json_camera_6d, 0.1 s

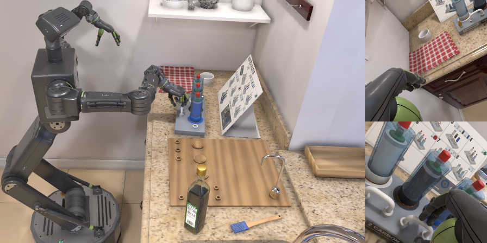R -19 -90 1778, 11 81 57, 99 -7 -9, 26, tips 16 26 124, 24 67 125, 6 66 123, -10 40 66, -22 39 60. L -420 -436 1938, -6 82 56, -97 8 -22, 96, tips 15 12 123, 21 -106 124, 4 -106 125, -13 -107 122, -28 -104 102. Base. Camera 1022, 7 -82 -57
{"right": {"position": [-0.019, -0.090, 1.778], "rotation": [0.032, -0.577, 0.816, 0.994, -0.071, -0.088], "gripper": 0.026, "thumb": [0.016, 0.026, 0.124], "index": [0.024, 0.067, 0.125], "middle": [0.006, 0.066, 0.123], "ring": [-0.010, 0.040, 0.066], "little": [-0.022, 0.039, 0.060]}, "left": {"position": [-0.420, -0.436, 1.938], "rotation": [0.227, 0.561, -0.796, -0.972, 0.081, -0.221], "gripper": 0.096, "thumb": [0.015, 0.012, 0.123], "index": [0.021, -0.106, 0.124], "middle": [0.004, -0.106, 0.125], "ring": [-0.013, -0.107, 0.122], "little": [-0.028, -0.104, 0.102]}, "base": [0.000, 0.000, 0.000]}

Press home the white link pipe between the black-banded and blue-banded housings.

{"right": {"position": [-0.019, -0.090, 1.778], "rotation": [0.032, -0.578, 0.816, 0.994, -0.065, -0.084], "gripper": 0.027, "thumb": [0.016, 0.025, 0.124], "index": [0.024, 0.067, 0.126], "middle": [0.007, 0.070, 0.129], "ring": [-0.010, 0.040, 0.066], "little": [-0.021, 0.039, 0.060]}, "left": {"position": [-0.420, -0.436, 1.938], "rotation": [0.227, 0.561, -0.796, -0.972, 0.078, -0.223], "gripper": 0.096, "thumb": [0.015, 0.012, 0.123], "index": [0.021, -0.106, 0.124], "middle": [0.004, -0.106, 0.125], "ring": [-0.013, -0.107, 0.122], "little": [-0.028, -0.104, 0.102]}, "base": [0.000, 0.000, 0.000]}
